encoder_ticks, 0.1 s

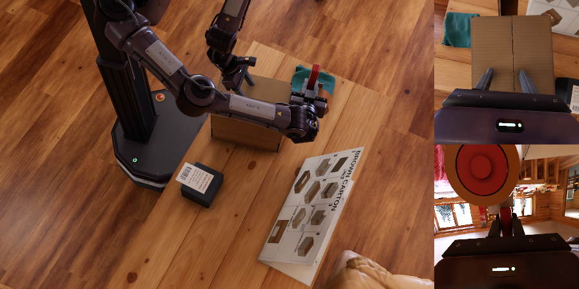R joints 70 28 -90 42 -42 67 30, 623 -85 343, -4 97 -26, -100 -4 0, 22. L joints 85 -10 -122 91 -64 -36 8, 425 -88 214, 50 -3 -86, -6 -100 0, 58. Torso joints 933. Base. Camera 564 -944 1624, -12 40 -91, 96 28 0
2846,2369,1025,2531,1574,2813,2387,22,3012,1934,664,3078,1324,1641,2144,58,933,0,0,2048

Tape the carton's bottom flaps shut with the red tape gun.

2840,2383,1036,2554,1570,2802,2383,12,3008,1935,660,3073,1331,1643,2139,58,933,0,0,2048
